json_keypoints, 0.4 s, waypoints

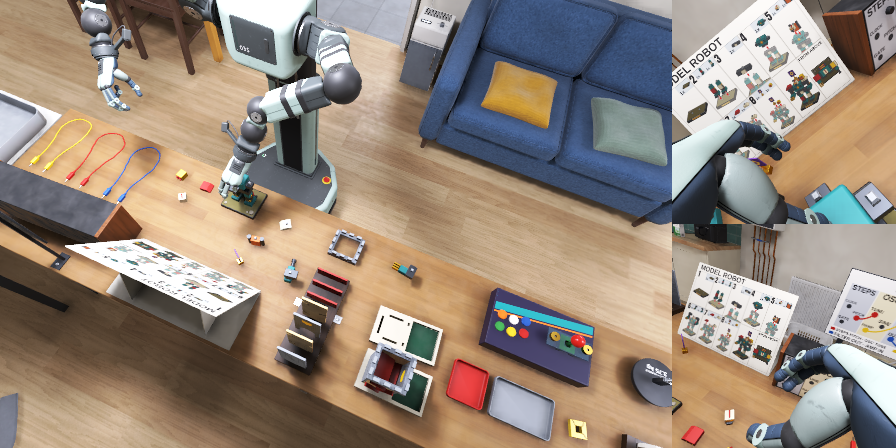R 450 -217 319, -1 58 -82, 100 0 -1, 45, tips 13 10 104, 20 68 105, 5 68 105, -8 34 55. L 502 99 174, -2 -25 -97, -100 -3 2, 66, tips 13 1 104, 20 -78 106, 5 -78 105, -8 -33 55. Base. Camera 965 581 1154, -43 -13 -89, -40 92 6
{"right": {"points": [450.9, -286.3, 417.4, 417.1, -217.0, 319.8, 482.3, -216.9, 319.0], "thumb": [13.2, 9.9, 104.2], "index": [19.6, 67.8, 105.0], "middle": [5.0, 67.7, 104.9], "ring": [-8.2, 33.5, 55.4]}, "left": {"points": [503.9, 128.4, 289.8, 459.0, 97.9, 174.5, 545.0, 100.0, 172.5], "thumb": [12.9, 0.7, 104.2], "index": [19.8, -77.6, 105.6], "middle": [5.2, -78.2, 105.3], "ring": [-8.2, -33.5, 55.0]}, "base": [0.0, 0.0, 0.000]}

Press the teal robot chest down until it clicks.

{"right": {"points": [452.4, -286.6, 417.1, 418.4, -217.3, 319.6, 483.9, -217.2, 318.7], "thumb": [13.3, 10.3, 104.1], "middle": [5.0, 67.5, 104.8]}, "left": {"points": [499.5, 127.0, 301.7, 459.7, 97.2, 185.2, 540.6, 99.4, 185.1], "thumb": [13.0, -3.6, 105.0], "index": [19.7, -77.2, 105.6], "ring": [-8.2, -34.0, 54.4]}, "base": [-0.1, 0.0, 0.000]}
